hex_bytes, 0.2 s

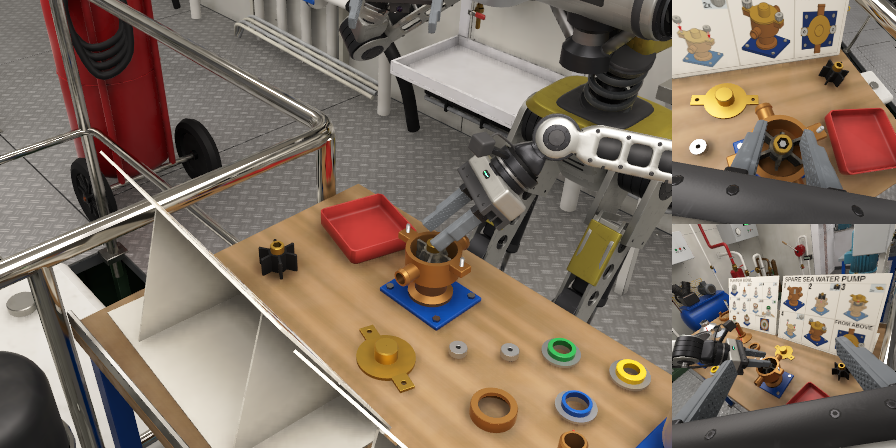R 82 438 1118, -18 29 -94, -98 1 20, 110. L 138 653 873, -74 66 -12, -15 1 99, 38. Base. Camera 777, 0 59 81, 100 1 0

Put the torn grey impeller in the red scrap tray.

80080080080080080000079381485C80A7F9800AE8800800800
